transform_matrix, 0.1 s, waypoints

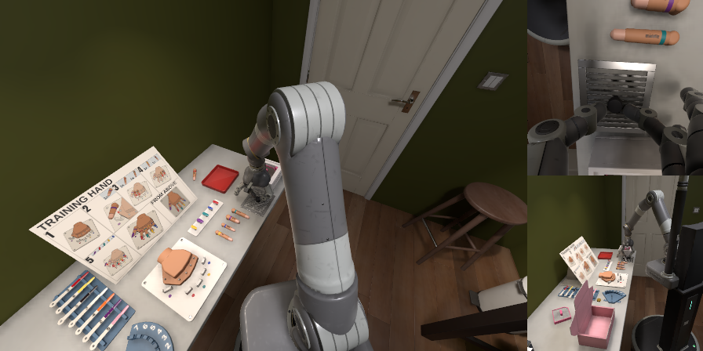R 560 64 896, 0 0 -100, 62 79 0, 22, tips 0 -24 175, 30 97 176, 0 22 178, -30 97 176. Base. Head -11 46. Camera 19 142 1602, 68 -13 -72, -19 -98 0
matrix: -0.787 0.617 -0.003 0.560 0.617 0.787 0.002 0.064 0.004 0.000 -1.000 0.896; gripper: 0.022; thumb: 0.000 -0.024 0.175; index: 0.030 0.097 0.176; middle: 0.000 0.022 0.178; ring: -0.030 0.097 0.176
base: 0.000 0.000 0.000
head: -0.190 0.809

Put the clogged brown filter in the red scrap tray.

matrix: -0.789 0.614 -0.004 0.568 0.614 0.789 -0.001 0.060 0.003 -0.003 -1.000 0.926; gripper: 0.024; thumb: 0.000 -0.025 0.176; index: 0.030 0.112 0.167; middle: 0.000 0.023 0.178; ring: -0.030 0.112 0.167
head: -0.187 0.810
